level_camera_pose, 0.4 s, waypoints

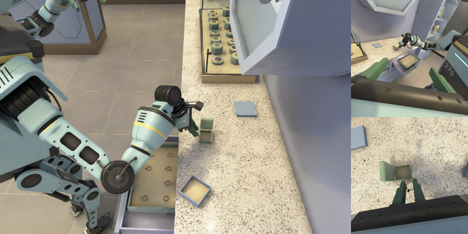R 57 734 621, 47 88 -2, -5 0 -100, 19. L -369 410 1058, 53 33 -78, -82 -4 -57, 110. Camera 1688, -2 72 69, 100 3 0
R514683405547588498495500400019 L408603514553533422418496443110

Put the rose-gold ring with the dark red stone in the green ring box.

R523686409547588496491500400014
